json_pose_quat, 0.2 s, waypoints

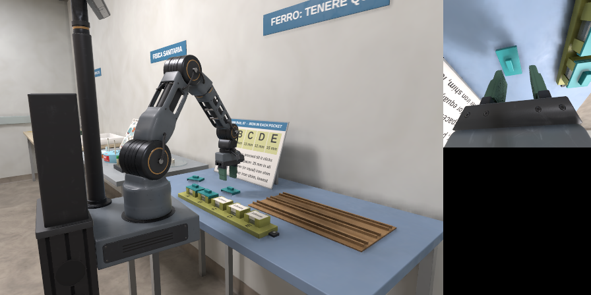R 454 165 72, 0 0 -100, -99 -13 0, 44. Base. Camera -182 -823 395, 52 84 -17, 85 -53 -2
{"arm": {"position": [0.454, 0.165, 0.072], "rotation": [0.002, 0.751, -0.660, 0.001], "gripper": 0.044}, "base": [0.000, 0.000, 0.000]}

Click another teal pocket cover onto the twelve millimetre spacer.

{"arm": {"position": [0.474, 0.175, 0.056], "rotation": [0.000, 0.752, -0.659, 0.002]}}
